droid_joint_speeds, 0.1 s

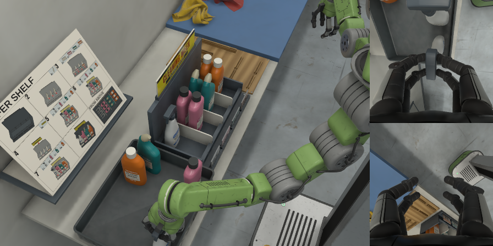R joints 64 -28 81 55 127 139 -71, 250 -537 212, 0 0 -100, -70 71 0, 50, tips 19 -33 146, 18 33 147, -18 33 147, -18 -33 146. L joints 44 9 30 75 143 132 87, 466 511 193, 24 -2 -97, -97 7 -24, 15, tips 18 15 146, 18 -16 146, -18 -14 146, -18 16 146. Torso joints 835. Base. Camera 200 914 1311, 26 -55 -79, -91 -42 0

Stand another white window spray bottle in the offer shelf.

[0.00, 0.00, 0.00, 0.00, 0.00, 0.00, 0.00, 0.60, 0.000, 0.000, 0.000, 0.000, 0.000, 0.000, 0.000, 0.000, 0.000, 0.000, 0.000, 0.000, -0.07, -0.01, 0.27, 0.00, -0.31, 0.44, -0.19, 1.00, 0.000, 0.000, 0.000, 0.000, 0.000, 0.000, 0.000, 0.000, 0.000, 0.000, 0.000, 0.000, 0.000, 0.000, 0.000, 0.00]
